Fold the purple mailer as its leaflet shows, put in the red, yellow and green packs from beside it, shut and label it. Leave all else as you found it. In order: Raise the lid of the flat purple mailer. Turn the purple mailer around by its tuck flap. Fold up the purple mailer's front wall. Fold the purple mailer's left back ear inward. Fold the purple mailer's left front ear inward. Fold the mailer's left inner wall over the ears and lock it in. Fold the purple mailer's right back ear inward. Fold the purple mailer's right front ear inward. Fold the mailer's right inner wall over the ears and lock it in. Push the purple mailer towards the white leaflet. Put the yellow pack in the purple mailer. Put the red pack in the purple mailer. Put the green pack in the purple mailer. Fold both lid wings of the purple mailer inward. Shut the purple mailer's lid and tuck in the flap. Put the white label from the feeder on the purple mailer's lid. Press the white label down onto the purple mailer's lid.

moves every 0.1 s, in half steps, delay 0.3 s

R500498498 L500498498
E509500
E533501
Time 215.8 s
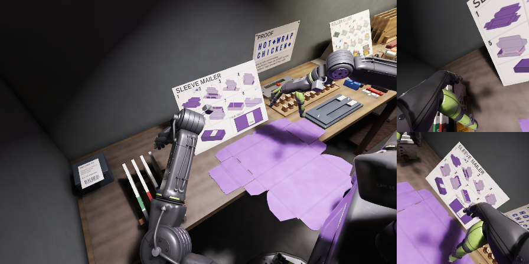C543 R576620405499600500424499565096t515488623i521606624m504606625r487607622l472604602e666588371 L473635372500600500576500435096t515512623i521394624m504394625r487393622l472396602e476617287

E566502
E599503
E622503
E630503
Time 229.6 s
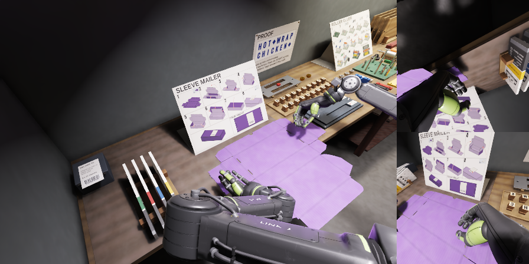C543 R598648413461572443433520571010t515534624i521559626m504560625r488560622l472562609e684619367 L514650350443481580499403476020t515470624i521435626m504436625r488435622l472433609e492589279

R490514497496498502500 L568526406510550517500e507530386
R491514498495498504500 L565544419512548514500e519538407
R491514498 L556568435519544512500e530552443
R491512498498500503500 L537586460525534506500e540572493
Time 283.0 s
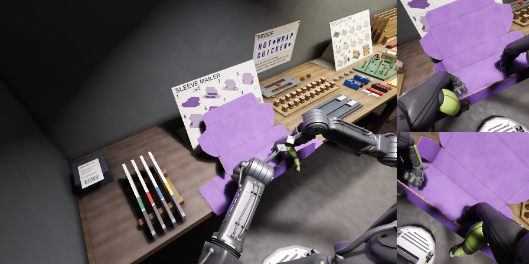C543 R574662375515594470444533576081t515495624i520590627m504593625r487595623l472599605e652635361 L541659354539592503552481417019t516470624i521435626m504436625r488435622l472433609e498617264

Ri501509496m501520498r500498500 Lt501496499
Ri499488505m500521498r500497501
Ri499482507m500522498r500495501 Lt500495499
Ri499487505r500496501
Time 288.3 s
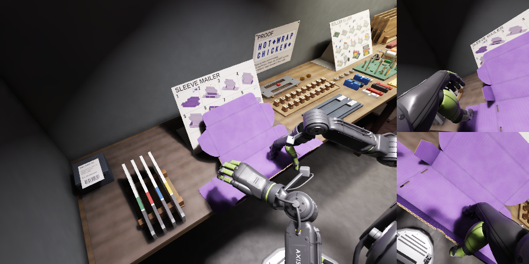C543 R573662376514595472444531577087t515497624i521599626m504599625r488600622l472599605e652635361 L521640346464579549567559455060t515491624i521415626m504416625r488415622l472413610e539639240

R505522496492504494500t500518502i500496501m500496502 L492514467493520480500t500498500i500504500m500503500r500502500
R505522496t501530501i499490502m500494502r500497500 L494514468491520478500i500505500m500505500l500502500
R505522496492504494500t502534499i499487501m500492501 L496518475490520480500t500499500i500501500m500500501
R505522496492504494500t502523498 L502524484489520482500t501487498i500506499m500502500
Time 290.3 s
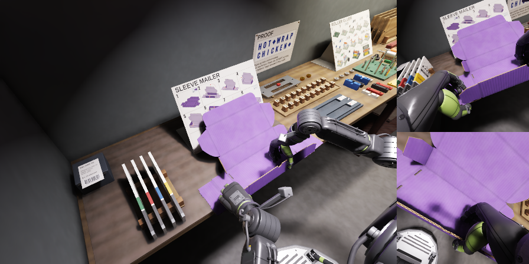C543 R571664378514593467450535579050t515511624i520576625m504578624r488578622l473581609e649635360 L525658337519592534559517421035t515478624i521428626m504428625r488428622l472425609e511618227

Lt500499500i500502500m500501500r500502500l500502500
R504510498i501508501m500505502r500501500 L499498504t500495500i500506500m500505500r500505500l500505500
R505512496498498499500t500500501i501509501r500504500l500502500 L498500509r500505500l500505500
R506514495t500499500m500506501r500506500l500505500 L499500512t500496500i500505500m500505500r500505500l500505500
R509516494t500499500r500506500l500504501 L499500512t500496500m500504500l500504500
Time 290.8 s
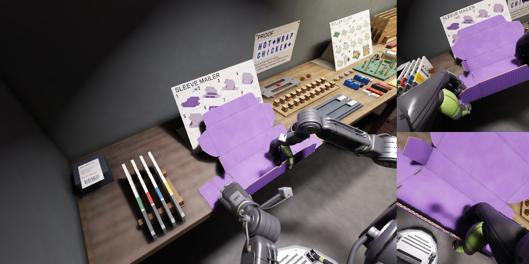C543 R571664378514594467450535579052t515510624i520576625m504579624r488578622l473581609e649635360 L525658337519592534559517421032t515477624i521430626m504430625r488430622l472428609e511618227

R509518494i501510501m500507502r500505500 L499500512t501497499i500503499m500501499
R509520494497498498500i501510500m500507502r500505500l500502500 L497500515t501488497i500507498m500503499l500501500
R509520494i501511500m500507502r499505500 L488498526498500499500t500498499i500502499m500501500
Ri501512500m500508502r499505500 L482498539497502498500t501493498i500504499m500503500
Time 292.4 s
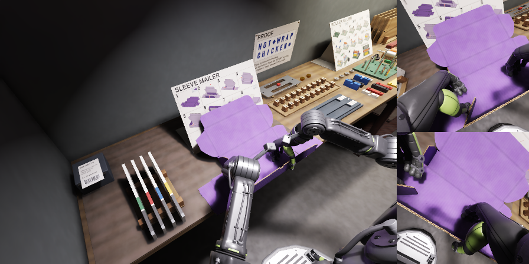C543 R572663377512594470448532579062t515508624i521586625m504583625r487587621l473587609e651635360 L535659359537593504549484414024t514475625i521436625m504435625r488435622l472433609e507627264

Rm501512501
Ri500509500 Lt501499500
Rt500502500i500508500m501512501 Lt500499499
hold
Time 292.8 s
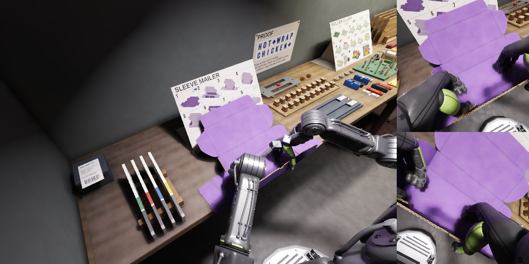C543 R572663377512595470448532579062t515508624i521587625m504583626r487586621l473587609e651635360 L538659358539592501547481414022t516472625i521436625m504435625r488435622l472433609e508627265

Rm500512501 Lt499499499
Rt500503501i500507500 Lt499500500
hold
L500502503
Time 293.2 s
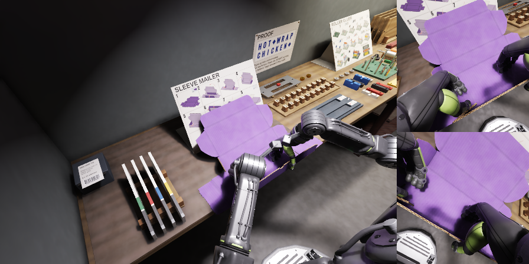C543 R572663377512595470448532579062t515508624i521586626m504585625r487586621l473587609e651635360 L538659358539592501547481414020t516470624i521436625m504436625r488435622l472433609e508627265

Rt500505500i500501500m500502501r500495500l500496500 Lt499501500
Rt501512499i500496500m500497500 Lt498501500
Rt501520498i500491500m500495500
Rt501519498i500491500m500496500 Lt498502501
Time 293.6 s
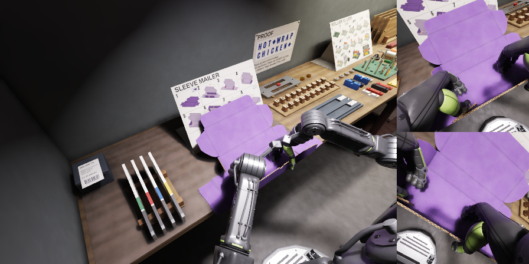C543 R572663377512595470448532579062t515508625i521586626m504585625r487584621l473586609e651635360 L538659358539592501547481414020t516470624i521436625m504436625r488435622l472433609e508627265

Rt500509499i500496500m500498500
Rt500503500i499500500m500501500 L502500497t498505501
Rt500499500i500504500m500503500 Lt499507501i500499500m500498500r500498500l500499500
Rt500497501i500506501m500504501 L494478498t499521500i500487500m500486500r500490500l500487500
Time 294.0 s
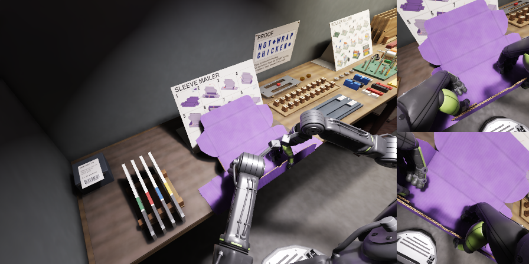C543 R572664377512594469448532579047t515517624i521579625m504580624r487581621l473583609e651635360 L538659359540592501547481414017t515468624i521436625m504436625r488435622l472433609e508627265

Rt500497500 L484448498502500501500t499531499i500480500m500480500r500484500l499481500
Rt500498500i500506501m500504501 L461430486513496512500t500530498m500486500l500484500
Ri500507501 L438430467525488526500t500524497m500492500r500489500
Rt500499500 L429452445533484537500t500501500
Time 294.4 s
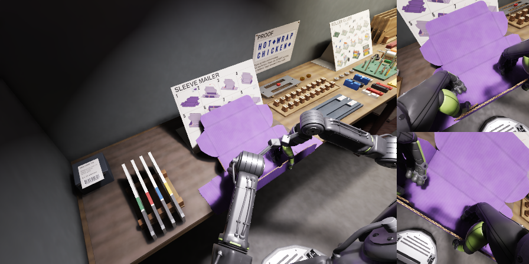C543 R572664377513594469448533579054t515511624i521579625m504580624r487581621l473583609e651635360 L536654359539592502548481414043t515482624i521424626m504423626r488426622l472421610e506626266

Rm500505501 L433480429535486543500t500491501
L445502422534488545500t501489502
L460514426534488545500e528466371
Ri500507500 L481526441534492542500t500497500e557490393
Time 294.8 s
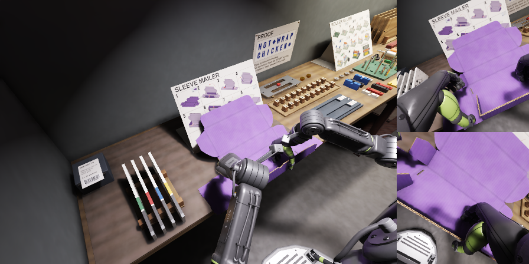C543 R572664377512594469448533579056t515509624i521579625m504580624r487581621l473583609e651635360 L521644348514596525557513419067t514497624i521416625m504416626r488415622l472413609e502619246

L501534458533494537500e590522412
L507540468531494533500e612538429
L506544475526496529500
L507550480521496525500e607534467
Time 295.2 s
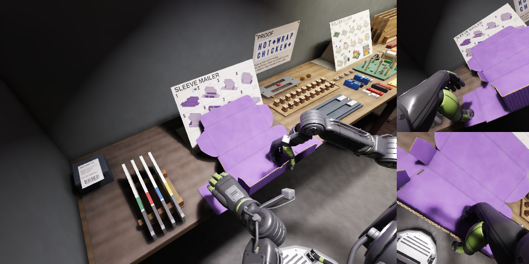C543 R572664377512594469448533579057t515509624i521580625m504581624r487581621l473583609e651636360 L514648336483586549552549431060t515491624i521416625m504415626r488415622l472413609e513616222

L505554486518496523500e585528486
L500564500511498516500e550526507
L493566512
L493542512
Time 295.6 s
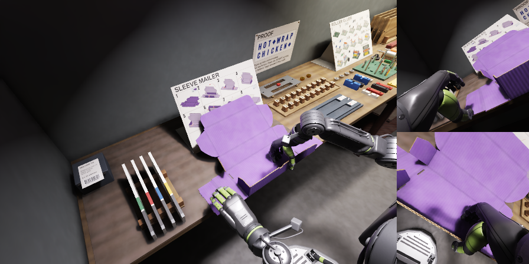C543 R572664377513594469448533579057t515508624i521581625m504582624r487581621l473583609e651636360 L514657332468573560544568441060t515491624i521416625m504415626r488415622l472413609e531622214

L497514508
hold
hold
hold
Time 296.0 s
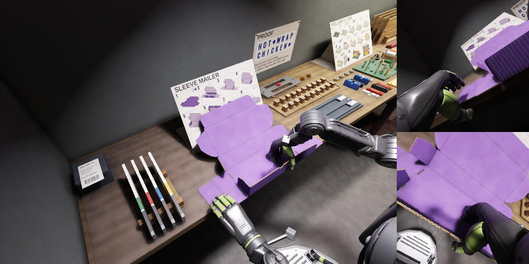C543 R572664377513594469448533579057t515508624i521580625m504581624r487581621l473583609e651635360 L513667333464569563541572444060t515491624i521416625m504415626r488415622l472413609e537627217

hold
L502498501
hold
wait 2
L488498516
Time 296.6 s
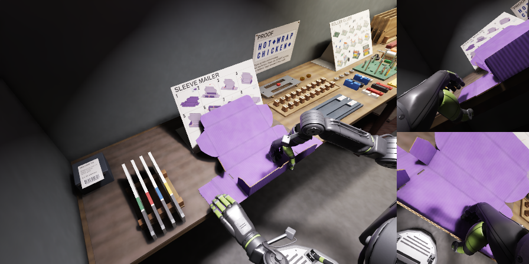C543 R572664377513594469448533579057t515508624i521580625m504581624r487581621l473583609e651635360 L513667333464569563541572444060t515491624i521416625m504415626r488415622l472413609e537627217

L479494529
L477488531
L481478523
L487462518
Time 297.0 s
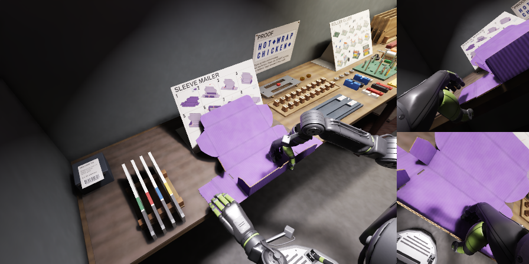C543 R572664377513594469448533579058t515508624i521581625m504582624r487581621l473583609e651635360 L512667335464569563541572444060t515491624i521416625m504415626r488415622l472413609e537627218

L494448515
L501436518500496497500
L509428524498492493500e470500517
L521426533494488488500t501497501e474514538
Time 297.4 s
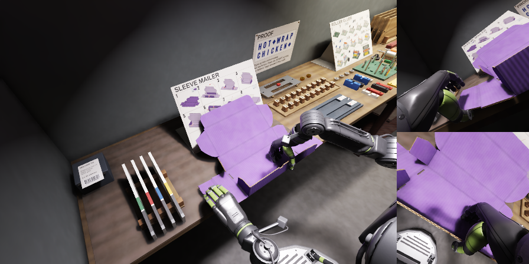C543 R572664377513594469448533579057t515508624i521580625m504581624r487581621l473583609e651636360 L508659339464569562541572444062t515492624i521416625m504415626r488415622l472413609e534628221

L528432540493482482500t501496501e495534561
L537446547495476479500t501496501e527554585
L542460548497476480500t501496500
L529478531498486486500
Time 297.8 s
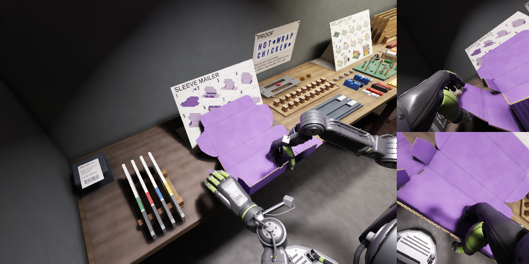C543 R572664377513594469448533579058t515508624i521581625m504582624r487581621l473583609e651636360 L512644345465574557552566446062t514492625i521416625m504415626r488415622l472413609e530632229

L511492513499494494500
Lt501500500
hold
Lt501501500
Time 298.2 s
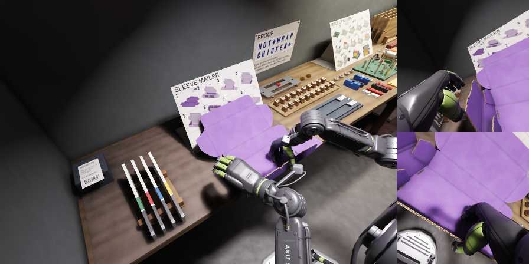C543 R572664377513594469448533579057t515508624i521580625m504581624r487581621l473583609e650636360 L518639351467579552565559452058t515488625i521416625m504415626r488415622l472413609e537640242

Lt501502500
L491504508496498489500t501514500i500489500m500489500r500489500l500493498
L472508521490496470500t501524498i500484500m500481499r500484499l500486495
L459512532486494455500t501523496i500487500m500484499
L456514537484494448500t501517495r500491499l500492496
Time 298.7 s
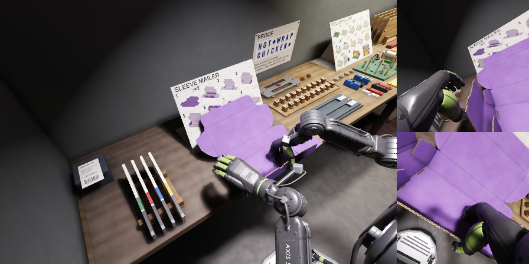C543 R572664377513594469448533579057t515508624i521580625m504581624r487581621l473583609e650636360 L517640351467579552565559452060t515490625i521415625m504415626r488415622l472413609e537640243

L460514535486496448500i500496499m500498500e460494565
L465516531492496447500t502503499i500497500e464490548
L469520525499498444500t503497501
L476522519506500445500t503494502
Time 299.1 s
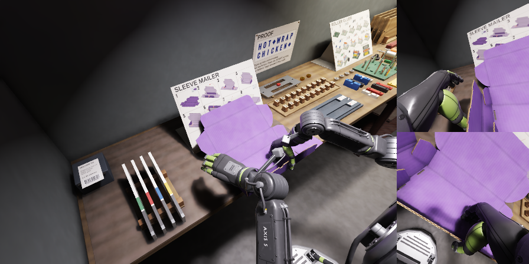C543 R572664377513594469448533579057t515508624i521580625m504581624r487581621l473583609e651636360 L510643357494590542582529450096t515516621i521400625m504397625r487398621l473400604e529640257

L477524518510500446500t502492503
L480526517510500446500t501491503
L481526519510500446500t501491503
L481526519510500446500t501493502
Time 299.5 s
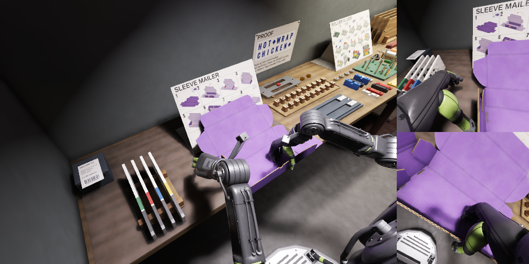C543 R572664377513594469448533579057t515508624i521580625m504581624r487581621l473583609e651635360 L505648362531585543587494450096t516514621i521397625m504397625r487396621l473400605e525638261

L485530521509504447500
L491534528507512450500t501499500
L513528537506520458500t500502499
L541514542507526470500
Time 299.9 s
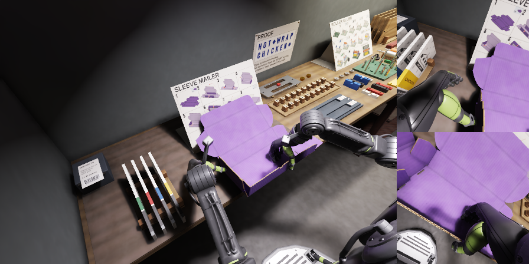C543 R572664377513594469448533579057t515508624i521580625m504581624r487581621l473583609e651635360 L501653366562562548577463448092t516504625i521397625m504397625r487396621l473400605e523637265

L557496537510528490500
L563482522516526505500t501500500l497498499
L553466499525520521500l497497499
L543454475531516535500l499497499
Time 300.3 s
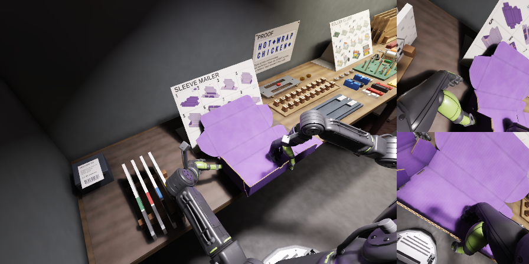C543 R572664377513594469448533579057t515508624i521580625m504581624r487581621l473583609e651635360 L506656373583540539555449434093t516505624i521397625m504397625r487396621l475400604e521635276

L540460460536512539500
L541472451538510536500
Ri501506501 L542478459531502528500i503501501
L539480481516486519500
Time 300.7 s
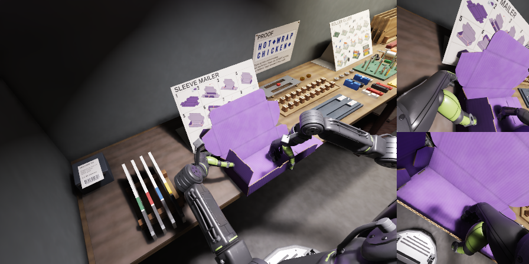C543 R572664378513594469448533579058t515508624i520581624m503581624r487581621l473583609e651635360 L515650371581548535552472419094t516505624i519396625m504397625r487396621l472398604e526638267

L536484502510472517500e569522477
L532494507514466525500i501501500e585522476
L528506506515468533500e575514466
L525512506514472538500t503499500e559504464
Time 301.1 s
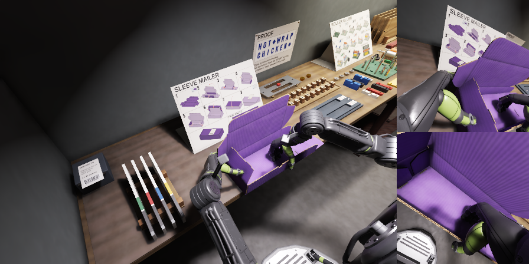C543 R572664377513594469448533579058t515508624i520582625m504582624r487581621l473583609e651635360 L521646365569555547559496419094t514505624i522397625m504397625r487396621l472399604e537642257

L521512505512480531500i501501500e543502472
L516506505e525502486
Lt498499500i501500500e511502496
L509502504500500503500t497500500
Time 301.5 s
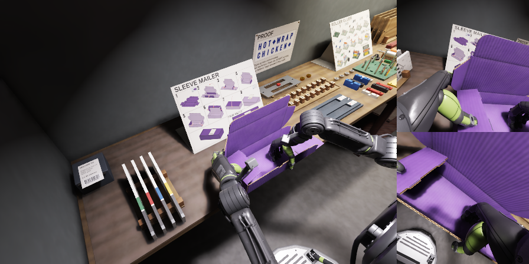C543 R572663377513594470448532579059t515508624i520582625m504582624r487581621l473583609e651635360 L524648367543562566573519434094t518506624i521398625m504397625r487396621l472399604e548644251

hold
Lt496499500i502499500
hold
Lt496499500
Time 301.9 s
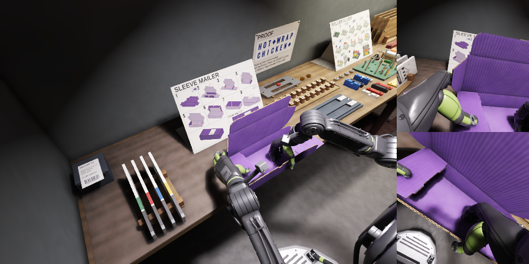C543 R572663377513594470448532579059t515508624i520582625m504582624r487581621l473583609e651636360 L524648367539562568574523437094t518506624i520398625m504397625r487396621l472399604e550644251

hold
hold
Lt497499500i501502501
Li501503501
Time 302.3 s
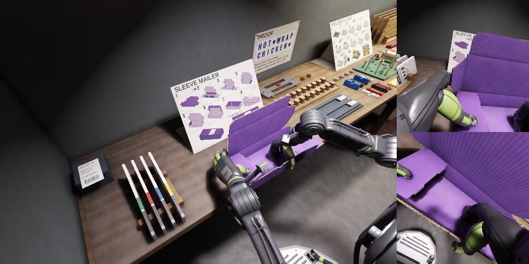C543 R572663377512594470448532579059t515508624i520582625m504583624r487581621l473583609e651636360 L525648367539562568574523437095t516506624i521395625m504397625r487396621l472399604e550644251

Lt496499500
hold
Li501503501
hold
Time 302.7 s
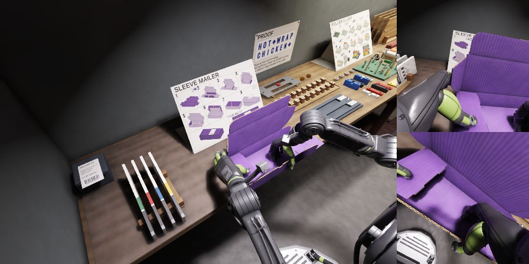C543 R572663377512594470448532579059t515508624i520582625m504582624r487581621l473583609e651636360 L525648367539562568574523437094t516506624i521396625m504397625r487396621l472399604e550644251

hold
hold
Li501504501
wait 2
R508500493
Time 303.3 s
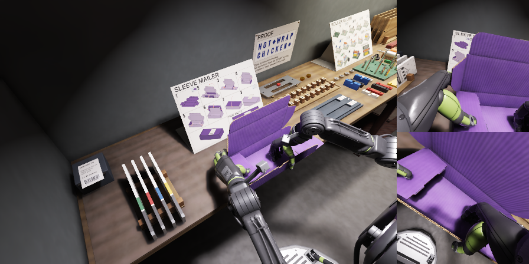C543 R572663377512594470448532579059t515508624i520582625m504582624r487581621l473583609e651636360 L525648367539562568574523437094t515506624i521396625m504397625r487396621l472399604e550644251

R508476493t500498501i501508501m500505502r500504501l499503500 Lt498499500
R504456498t500491501i500507501m500510501r500512501l499510498
R501442498499500502500t500486500i500512500m500514500r500516500l500513497
R496432489505494516500t500488499i500511499m500512499r500515499l500513495
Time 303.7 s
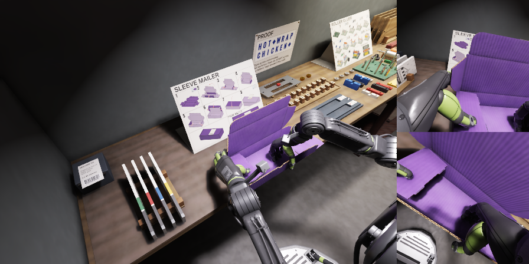C543 R573663376514594468448534579062t515508624i521586625m504585625r487581621l473583609e650635361 L525648368539562568574523437094t515506624i521397625m504397625r487396621l472399604e550644251

R488428479511488533500i500507499 Li500501501
R470442470510484544500
R448464466507482548500l500500501
R429492465502484544500r500501500
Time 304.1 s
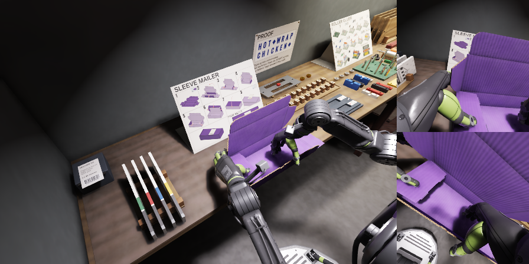C543 R571650375507595471444528578089t515494624i521599625m504599625r487599622l472598605e650634362 L525648368539562568574523437094t515506623i522398625m504397625r487396621l472399604e550644251

R420512466498488536500l500500501
R430522471495494524500
R447522478495498514500e482506484
R461524482494500508500e488500499 Li500501500
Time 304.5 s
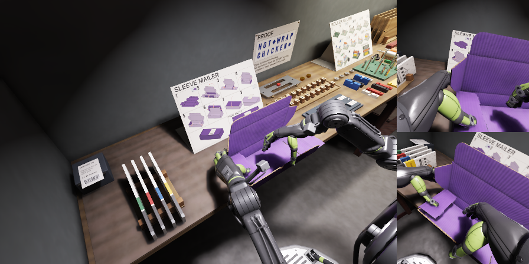C543 R558644368479594474429504571092t515493624i521601625m504600625r487601622l473599605e651638355 L525648368539562568574523436094t515506624i522397625m504397625r487396621l472399604e550644251

R474526488495500506500l500501500e494500498
R490532493e507504490
R502532497498500503500 Li499500500
R507522498 Lt501503500
